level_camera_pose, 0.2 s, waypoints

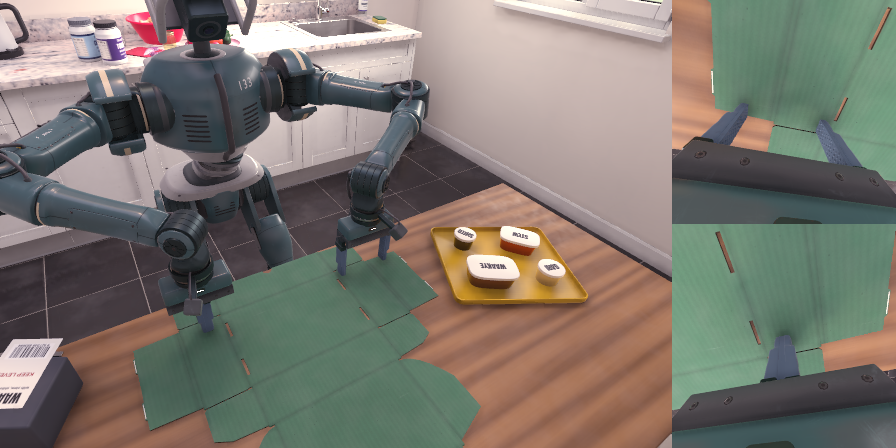R -219 607 476, 2 100 -3, -87 0 -49, 0. L 78 607 656, 1 100 -1, -87 0 -49, 96. Base. Camera 1473, 2 61 79, 100 -3 0
R445652369502600497413500451000 L520652414501600499413500451096 B500500500

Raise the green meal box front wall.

R445654379501600499413501451000 L520654423500600501412501452096
